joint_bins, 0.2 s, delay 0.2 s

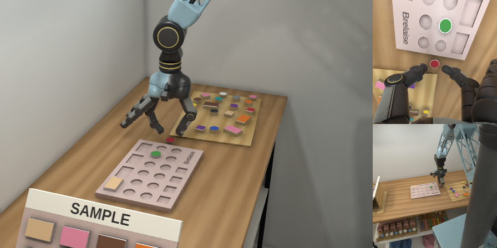R joints 9 45 4 103 -5 33 4, 721 -70 55, -1 0 -100, 100 -9 -1, 33, tips 0 -29 176, 30 125 157, 0 27 178, -30 125 156. Torso joints 533. Camera 584 1145 694, 7 -89 -46, -100 -9 3

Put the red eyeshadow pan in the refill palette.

128 130 128 128 128 127 128 57 128 128 128 128 128 128 128 128 128 128 128 128 128
